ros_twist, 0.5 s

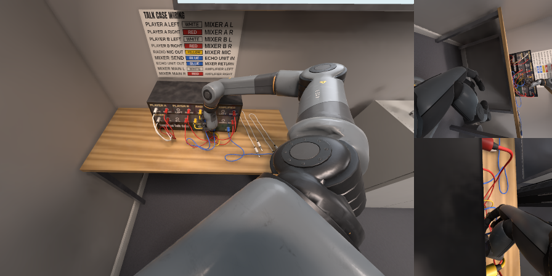R 537 -324 898, 60 24 -77, -78 -6 -62, 0, tips 14 39 108, 24 51 109, 6 45 63, -14 43 56. L 83 144 738, 21 -96 20, -87 -9 49, 12, tips 17 -26 108, 26 -66 109, 6 -44 75, -13 -40 67. Base. Head -35 52. Camera 110 -43 1443, 50 -36 -79, -58 -82 0

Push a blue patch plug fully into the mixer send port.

right_twist: {linear: {x: 0.012, y: -0.008, z: 0.000}, angular: {x: 0.00, y: 0.00, z: 0.00}}
right_gripper: {position: 0.000}
right_thumb: {thumb_x: 0.000, thumb_y: 0.000, thumb_z: 0.000}
right_index: {index_x: 0.000, index_y: 0.000, index_z: 0.000}
right_middle: {middle_x: 0.000, middle_y: 0.000, middle_z: 0.000}
right_ring: {ring_x: 0.000, ring_y: 0.000, ring_z: 0.000}
left_twist: {linear: {x: 0.000, y: 0.000, z: 0.000}, angular: {x: 0.00, y: 0.00, z: 0.00}}
left_gripper: {position: 0.012}
left_thumb: {thumb_x: 0.000, thumb_y: 0.000, thumb_z: 0.000}
left_index: {index_x: 0.000, index_y: 0.000, index_z: 0.000}
left_middle: {middle_x: 0.000, middle_y: 0.000, middle_z: 0.000}
left_ring: {ring_x: 0.000, ring_y: 0.000, ring_z: 0.000}
cmd_vel: {linear: {x: 0.000, y: 0.000}, angular: {z: 0.000}}
head: {pan: 0.00, tilt: 0.00}
